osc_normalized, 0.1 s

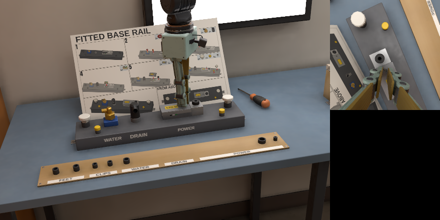R 371 -818 101, 0 0 -100, 52 85 0, 13. Base. Camera 604 395 677, -12 -89 -45, -98 17 -6

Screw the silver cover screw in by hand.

[0.004, 0.005, -0.001, 0.001, 0.000, 0.219, 0.85, 0.000, 0.000, 0.000]
